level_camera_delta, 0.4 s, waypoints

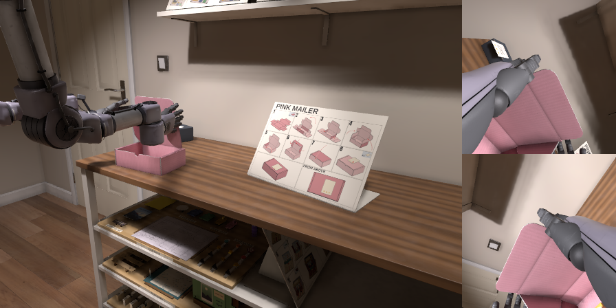R -278 190 1157, -62 -16 77, 76 14 64, 29, tips 56 104 74, 30 143 97, 5 153 102, -20 147 95, -44 123 85. L -377 191 1209, 99 -16 -6, -8 -14 -99, 29, tips 56 -104 74, 30 -143 97, 5 -153 102, -20 -146 96, -44 -122 86. Base. Camera 1217, 1 29 96, 100 -2 0

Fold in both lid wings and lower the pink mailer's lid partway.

R482516473500498502501t500500500i500499499m500500500r501495505l501496503 L488516470498502498501t500500500i500500500r501504505l501503503 B500500500
